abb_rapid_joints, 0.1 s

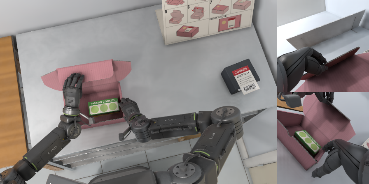R joints 42 47 -96 117 -7 -60 93, 395 -107 87, 11 10 -99, 98 16 13, 70, tips 12 -2 105, 18 80 106, 3 82 105, -10 81 102, -23 81 90. L joints 24 26 -67 83 -108 -53 146, 540 28 219, 88 -41 -22, -24 1 -97, 0, tips 13 -35 104, 21 -44 104, 6 -47 105, -11 -48 104, -23 -45 92. Torso joints 873. Base. Camera 83 -89 1402, 28 -7 -96, -23 -97 0
T_ROB_R: MoveAbsJ [42.1,47.3,-96.1,117.4,-7.4,-60.3,93.1], vmax, fine, tool0;
T_ROB_R: g_MoveTo 70.4;
T_ROB_R: Set_thumb [12.2,-2.1,104.8];
T_ROB_R: Set_index [18.0,80.0,105.5];
T_ROB_R: Set_middle [3.4,81.8,104.6];
T_ROB_R: Set_ring [-10.2,80.7,102.0];
T_ROB_R: Set_little [-23.2,80.5,89.6];
T_ROB_L: MoveAbsJ [24.1,26.4,-67.4,83.5,-107.7,-52.6,145.6], vmax, fine, tool0;
T_ROB_L: g_MoveTo 0.0;
T_ROB_L: Set_thumb [13.0,-34.5,103.8];
T_ROB_L: Set_index [20.5,-43.6,103.8];
T_ROB_L: Set_middle [5.7,-46.5,104.8];
T_ROB_L: Set_ring [-11.4,-47.6,103.8];
T_ROB_L: Set_little [-23.1,-45.4,92.4];
Set_torso [873.0];
Set_base [0.0,0.0,0.0];

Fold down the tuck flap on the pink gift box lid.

T_ROB_R: MoveAbsJ [42.4,46.9,-96.2,116.5,-5.7,-59.7,92.6], vmax, fine, tool0;
T_ROB_R: g_MoveTo 70.1;
T_ROB_R: Set_thumb [12.3,-2.5,104.8];
T_ROB_R: Set_index [18.0,80.2,105.5];
T_ROB_R: Set_middle [2.8,80.9,106.0];
T_ROB_R: Set_ring [-10.2,80.7,102.1];
T_ROB_R: Set_little [-23.4,81.9,89.4];
T_ROB_L: MoveAbsJ [25.6,23.6,-70.0,75.0,-113.0,-58.1,152.2], vmax, fine, tool0;
T_ROB_L: Set_thumb [18.8,-68.9,81.5];
T_ROB_L: Set_index [16.2,-30.9,97.3];
T_ROB_L: Set_middle [4.5,-35.7,99.6];
T_ROB_L: Set_ring [-9.9,-36.7,99.5];
T_ROB_L: Set_little [-23.2,-42.0,91.3];
Set_torso [871.9];
